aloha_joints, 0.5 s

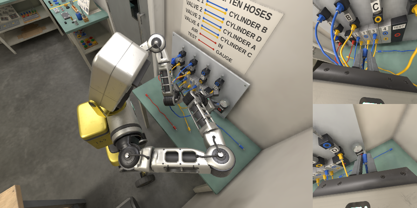R joints 103 30 -104 114 44 -82 -85, 535 -92 295, 79 -8 -61, -7 -100 3, 14. L joints 116 1 -132 116 67 -94 -67, 445 123 222, 66 54 -52, 22 -80 -55, 14. Torso joints 464. Base. Camera 110 -379 986, 16 51 -84, 93 -37 -5
[2.029, 0.015, -2.302, 2.027, 1.175, -1.636, -1.173, 0.13, 1.801, 0.519, -1.811, 1.990, 0.777, -1.425, -1.481, 0.13, 0.464, 0.000, 0.000, 0.000]

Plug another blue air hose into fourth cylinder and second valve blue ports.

[1.781, 0.231, -2.347, 1.872, 0.820, -1.603, -1.335, 0.00, 1.790, 0.375, -1.753, 1.805, 0.835, -1.169, -1.717, 0.00, 0.464, 0.000, 0.000, 0.000]
